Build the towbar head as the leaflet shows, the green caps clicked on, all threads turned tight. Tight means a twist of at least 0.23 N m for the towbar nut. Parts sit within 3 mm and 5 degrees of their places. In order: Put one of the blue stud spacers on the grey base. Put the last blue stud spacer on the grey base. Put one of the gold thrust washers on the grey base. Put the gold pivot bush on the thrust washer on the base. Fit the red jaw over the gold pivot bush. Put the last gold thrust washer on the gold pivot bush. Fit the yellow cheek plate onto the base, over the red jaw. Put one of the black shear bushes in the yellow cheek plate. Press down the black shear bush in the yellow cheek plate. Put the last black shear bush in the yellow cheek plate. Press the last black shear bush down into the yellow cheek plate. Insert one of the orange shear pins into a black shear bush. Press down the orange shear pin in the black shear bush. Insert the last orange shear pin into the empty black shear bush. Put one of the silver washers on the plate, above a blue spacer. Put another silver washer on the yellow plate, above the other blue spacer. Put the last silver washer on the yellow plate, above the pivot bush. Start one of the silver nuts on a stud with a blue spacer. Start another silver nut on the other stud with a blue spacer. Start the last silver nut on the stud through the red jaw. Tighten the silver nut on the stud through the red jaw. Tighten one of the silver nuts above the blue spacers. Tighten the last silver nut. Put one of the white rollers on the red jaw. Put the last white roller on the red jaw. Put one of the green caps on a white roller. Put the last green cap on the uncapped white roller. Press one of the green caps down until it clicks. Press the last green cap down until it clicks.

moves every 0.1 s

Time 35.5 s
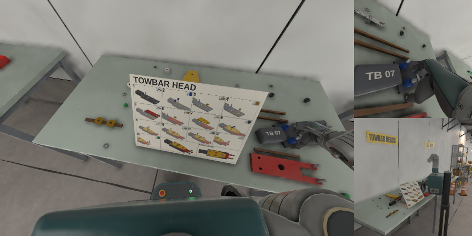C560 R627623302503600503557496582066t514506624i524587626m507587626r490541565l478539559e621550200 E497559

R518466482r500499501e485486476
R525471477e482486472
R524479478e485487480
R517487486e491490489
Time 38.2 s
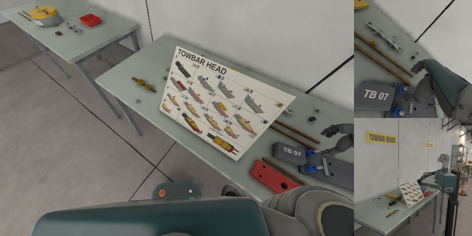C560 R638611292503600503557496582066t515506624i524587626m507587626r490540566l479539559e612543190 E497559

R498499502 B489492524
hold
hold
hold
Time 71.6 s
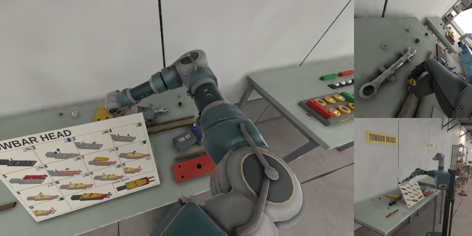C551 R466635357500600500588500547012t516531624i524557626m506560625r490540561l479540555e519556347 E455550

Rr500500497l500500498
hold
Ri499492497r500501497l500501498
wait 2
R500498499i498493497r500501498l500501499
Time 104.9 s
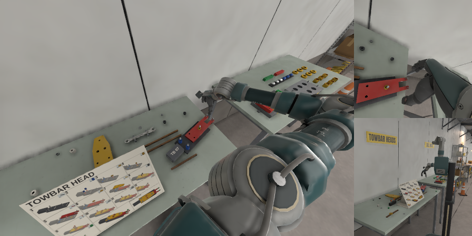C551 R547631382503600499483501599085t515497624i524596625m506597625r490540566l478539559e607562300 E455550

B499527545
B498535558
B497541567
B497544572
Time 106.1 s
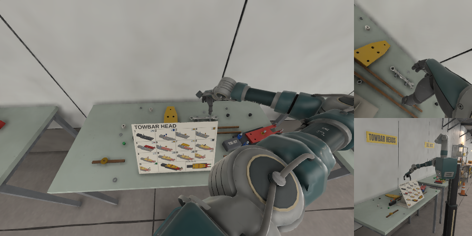C551 R548630383503600499483501599085t515497624i524596625m506597625r490540566l478539559e609562302 E455550

hold
hold
hold
hold
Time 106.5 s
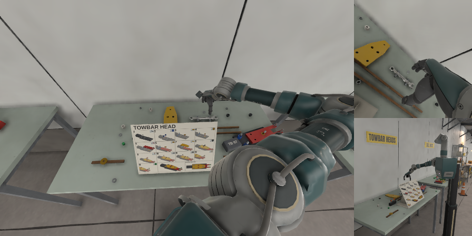C551 R547631383503600499483501599085t515497624i524596625m506597625r490540566l478539559e607562301 E455550

hold
hold
hold
hold
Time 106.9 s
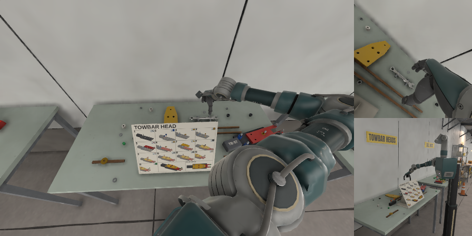C551 R547630383503600499483501599085t515497624i524596625m506597625r490540566l478539559e608562301 E455550

hold
R499483499t500505500i500497500m500498500
R498465499t500508500i500495500m500495500
R497452499i500495500m500495500e502501496
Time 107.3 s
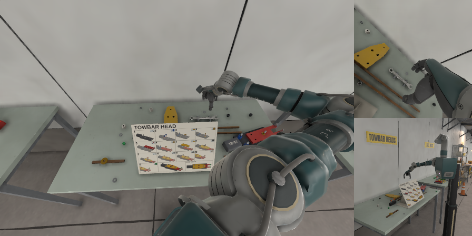C551 R547621383503600500483501599076t516502624i523593625m506594625r490540566l478539559e608562300 E455550

R496446499t499506500i500495500m500495500e501503498
R493443501i500495500m500495500e497501506
R491443502t500506501i500498500m500498500e494499512
R489445503t501513500i500494500m500494499r500500498l501500499e492498516
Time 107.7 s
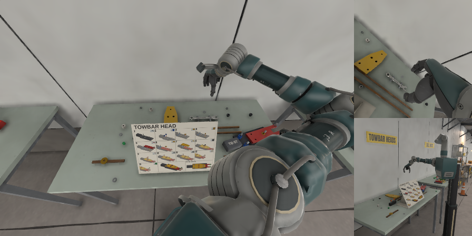C551 R544597383503600500483501598065t515508624i523588625m506589625r490540566l478539559e607562302 E455550

R486444503t500499500i500499500m500498500r499500500l500500501e489495521
R482446504t500496500r500500501e485493526
R478448505500500500500r500500501l500500501e481492530
R472450507e476488534
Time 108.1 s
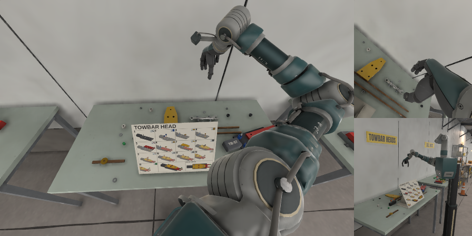C551 R537575386503600500483501598065t515507624i523587625m506587625r490540566l478539560e601560312 E455550

R467456508
R460462511500500500500
R455469512
R450479513
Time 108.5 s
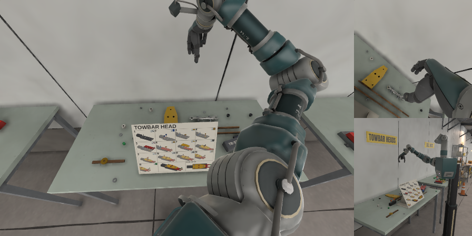C551 R520560390503600499482501598065t515507624i523587625m506587625r490540566l479539560e587553327 E455550

R448488513
R446497513
R446503514
R447508514501500501500
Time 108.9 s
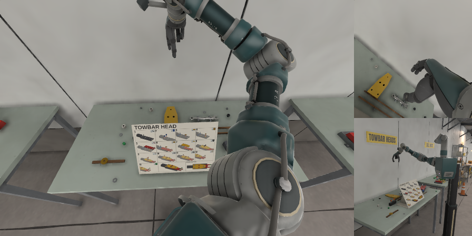C551 R497559397503600499483501598065t515507624i523587625m506587625r490540566l479539560e570547338 E455550

R448511513e462491515
R447512511e461494513
R446512508e457495512
R446514503
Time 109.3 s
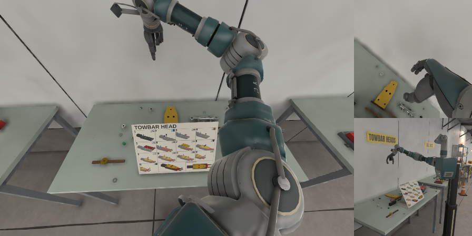C551 R474565402502600499483501598065t515507624i523587625m506587625r490540566l479539560e552544344 E455550

R446513497
R447514489
R449514482
R452514475
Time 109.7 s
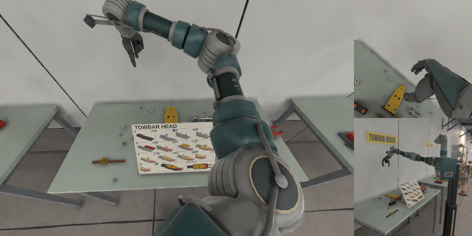C551 R453571397502600499483501598065t515507624i523587625m506587625r490540566l479539560e535543346 E455550

R454513470
R458514465
R461514461500500501500
R463513457
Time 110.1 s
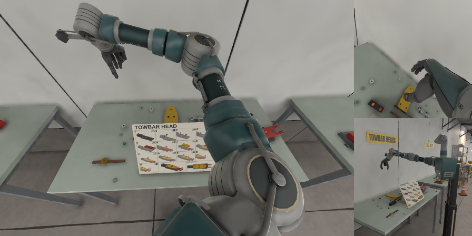C551 R435577383502600500483501598065t515507624i523587625m506587625r490540566l479539560e522544346 E455550

R465512455
R468512453
R470512452
R472515452
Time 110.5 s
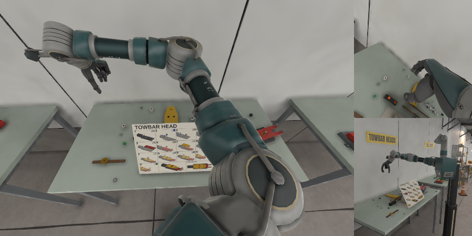C551 R422583363501600499483501598065t515507624i523587625m506587625r490540566l479539560e510545344 E455550

R473519453
R474524455501500501500
R475528457
R478534460
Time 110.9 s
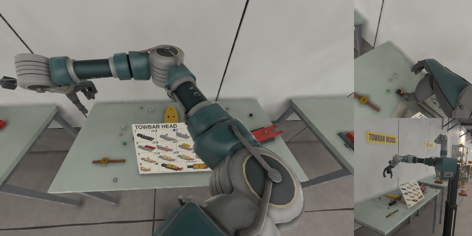C551 R411594345501600500483500598065t515507624i523587625m506587625r490540566l479539560e499549340 E455550

R480538464
R482543468
R484546471
R487549475
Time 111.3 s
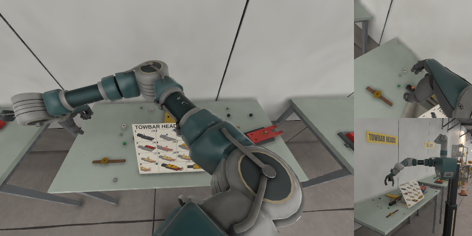C551 R404612333501600500483500598065t515507624i523587625m506587625r490540566l479539560e489558335 E455550

R489551478
R490552481
R492553483
R494554487e490533485
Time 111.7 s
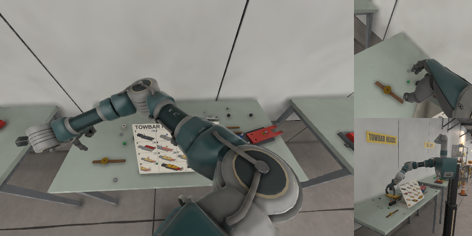C551 R400635326501600500483500599065t515507624i523587625m506587625r490540566l479539560e482569329 E455550

R495555489
R496556491
R497555492
R499555494
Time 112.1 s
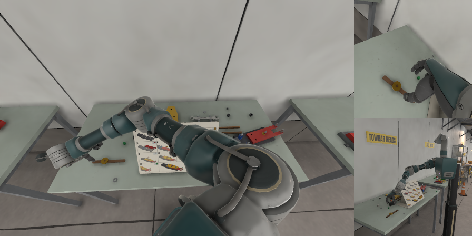C551 R398659323501600500483500599065t515507624i523587625m506587625r490540566l479539560e479582322 E455550

R499553496
R500545497
R500534497
R500518498
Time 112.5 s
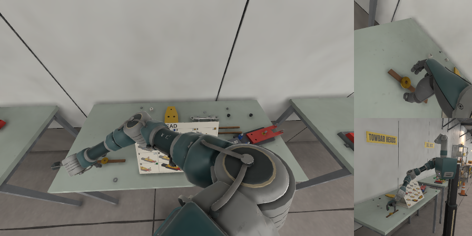C551 R398676322501600500483500599065t515507624i523587625m506587625r490540566l479539560e477592315 E455550

hold
R501500499500500501500
hold
hold
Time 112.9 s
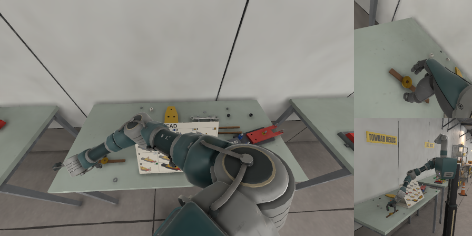C551 R398677322500600500483500599065t515507624i523587625m506587625r490540566l479539560e477593314 E455550

hold
hold
hold
R501499500
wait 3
R500506500t500505500i500495500m500495500
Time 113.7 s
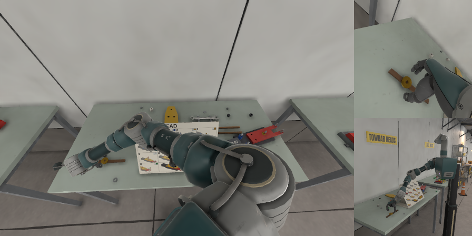C551 R398677323500600500483500599065t515507624i523587625m506587625r490540566l479539560e477593314 E455550

R500513502
R500516501t500505500i500495500m500495500
R500513500t500504500i500495500m500495500
R500509498t500504500i500495500m500495500
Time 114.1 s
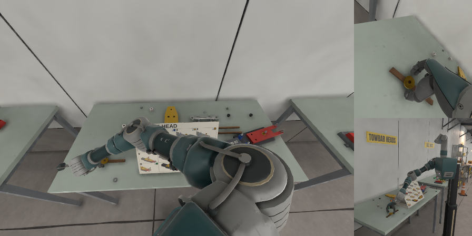C551 R398682324500600499483501599054t515512625i523581625m506581625r490540566l479539560e476596311 E455550

R500504499t500504500i500495500m500495500
R500501499t500504500i500495500m500495500
Rt500504500i500495500m500495500
Rt500504500i500495500m500495500
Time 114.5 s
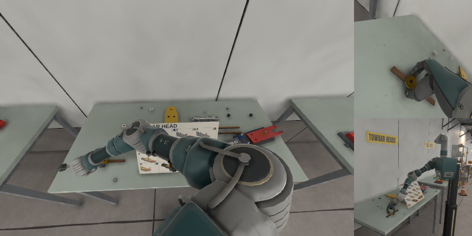C551 R398684324500600500483500599043t515517625i523574625m506574625r490540566l479539560e476597310 E455550

Rt500504500i500495500m500495500
Rt500504500i500495500m500495500
Rt500505500i500495500m500495500
Rt499500500i500498500m500495500
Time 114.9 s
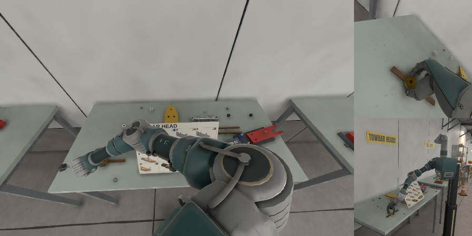C551 R398684324500600500483500599034t515520625i524569626m506569626r490540566l479539560e476597310 E455550

Rt500506499i500498499m500498499r500500499
Rt501514497i499495499m500496498r500500497l501500498
R501498499t501517496i499494498m500495497
R501494499t501512497i499495499m500496498r500500497l501500497
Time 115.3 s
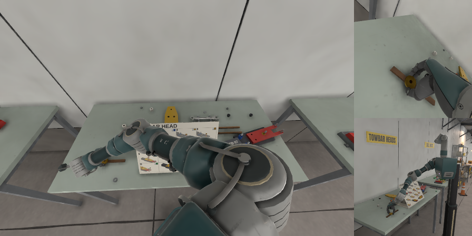C551 R398684324500600500483500599032t515522624i523569625m506569625r490540564l479539558e476597310 E455550

R500480499t501512498i499493498m500494498r500500497l501500497
R500465499r500500497
R501452500i499492499r500500497l500500498e506479521
R502446501500501500500t501514497m500493498r500500497l500500498
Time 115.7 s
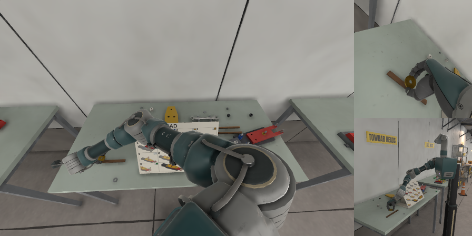C551 R398671324500600500483500599031t515522624i523569625m506568625r490540561l479539555e478590317 E455550

R503442503500502500500t501516496i499492498l500500498
R504442505t501518496i499491498m500492498r500501497l500501498
R505443506500501499500l500501498
R507444508500502499500t501517496
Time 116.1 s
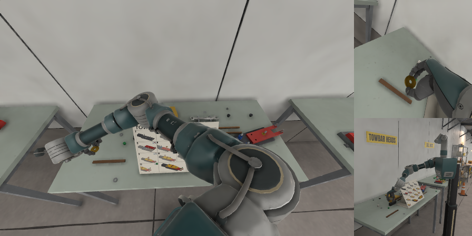C551 R400647326500600500485500599031t516522624i523569626m506568625r490541558l479540552e481578326 E455550

R509445511i499490497r499501499l500501499
R511446514500501500500
R514448517500501500500
R516449520500502500500i499491498r500502499l500501499e518478515
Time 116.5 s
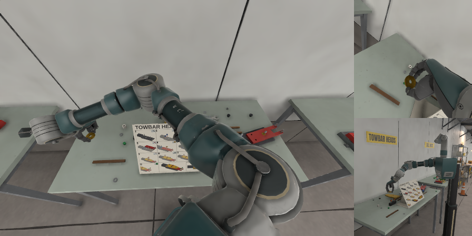C551 R404625332500600500487500599030t515522624i524568625m506567625r490542557l478541551e487566333 E455550

R519452523
R521455526500501499500
R524459529500501499500
R526462532500502500500
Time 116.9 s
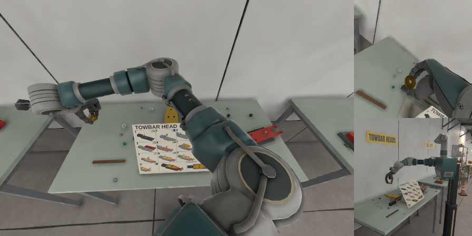C551 R413606344500600500489500599030t515522624i524569625m506567625r490543556l478542551e497557340 E455550

R528467535
R530471537500501500500
R531475539500502499500
R532479540
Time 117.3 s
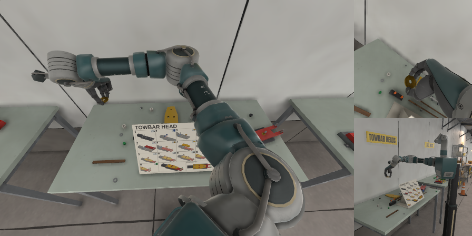C551 R425593360500600500491500600030t515522624i524569625m506567625r490543556l478542551e511550345 E455550

R533484541
R534487542500501500500
R534490542500502500500
R535491542501502500500
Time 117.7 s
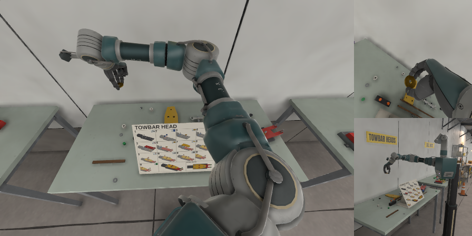C551 R439588378500600499493501600030t515522624i524569625m506567625r490543556l478542551e524549347 E455550

R535492543501502500500
R535492543
R535492542500501500500
R536492540500502500500
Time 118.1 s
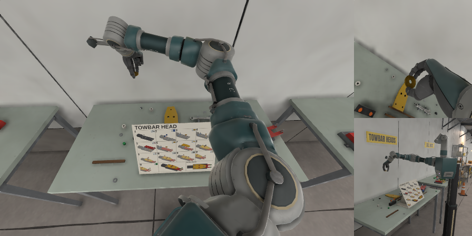C551 R454585397500600500495500600030t515522624i524569625m506567625r490543556l478542551e535548347 E455550

R540491536
R545491530501501500500
R550490520501501500500
R553489510501502500500
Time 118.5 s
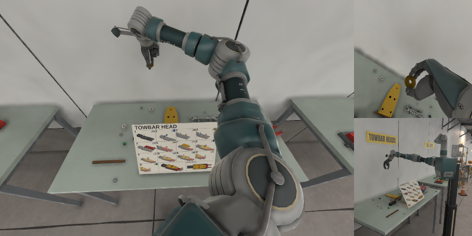C551 R472581411500600500497500600030t515522624i524569625m506567625r490543556l478542551e546548346 E455550

R555489499
R555489491500501500500
R554490485500501500500
R552490480500502500500
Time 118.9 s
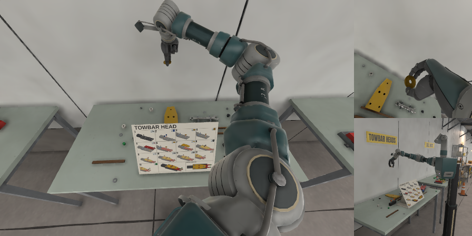C551 R495577409500600500499500600030t515522624i524569625m506567625r490543556l478542551e565550341 E455550

R550490475
R549490472500502500500
R548491469
R547491467499501499500
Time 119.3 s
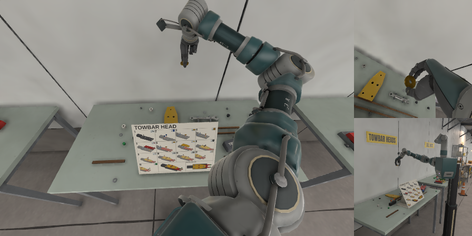C551 R516574399499600501502499600030t515522624i524569625m506567625r490543556l478542551e583553330 E455550

R546492466499501499500
R545493465499502500500
R544495464e531515464
R544497463499501500500e530518462
